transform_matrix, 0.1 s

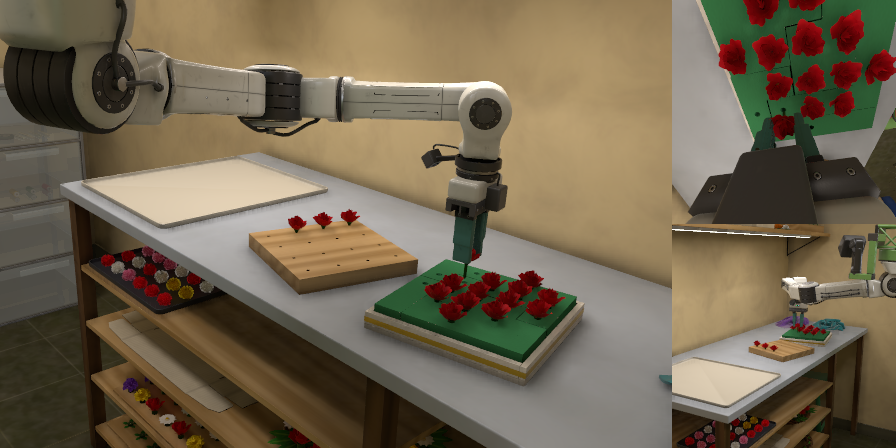R 862 -181 95, 0 0 -100, -98 -19 0, 29. Base. Camera 9 -755 484, 66 67 -33, 73 -69 4
matrix: 0.193 -0.981 0.002 0.862 -0.981 -0.193 0.004 -0.181 -0.004 -0.002 -1.000 0.095; gripper: 0.029
base: 0.000 0.000 0.000

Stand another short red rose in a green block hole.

matrix: 0.191 -0.982 -0.001 0.862 -0.982 -0.191 0.001 -0.181 -0.001 0.000 -1.000 0.083; gripper: 0.028
